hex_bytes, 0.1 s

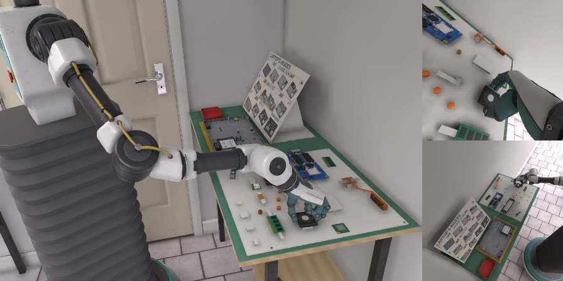R 212 619 716, 1 100 0, 99 -1 13, 45, tips 15 17 124, 23 78 125, 7 78 125, -10 40 58, -22 41 53. Base. Camera 642, -3 46 89, 100 7 0

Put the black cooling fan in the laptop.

7FB7FF7D2800800800AE4800800800800800800800800800800800800800800800800800800
